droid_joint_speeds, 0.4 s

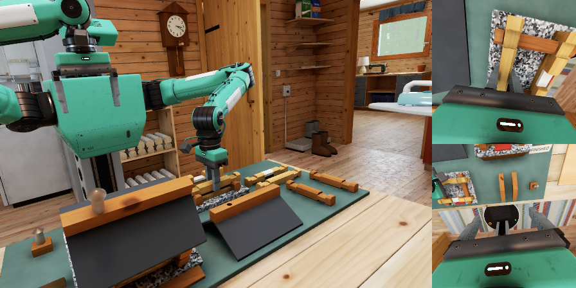R joints 122 36 -92 107 -61 98 -107, 485 -126 1102, 0 0 -100, 0 -100 0, 110. L joints 101 35 -111 101 96 -74 -31, 584 151 822, 0 0 -100, -100 9 0, 23. Torso joints 515. Camera 1182 -295 1151, -76 60 -26, 63 77 -8

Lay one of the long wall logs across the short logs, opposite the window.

[0.00, 0.00, 0.00, 0.00, 0.00, 0.00, 0.00, 0.00, -0.01, -0.01, -0.01, 0.00, -0.03, 0.01, 0.00, 0.58, 0.000]
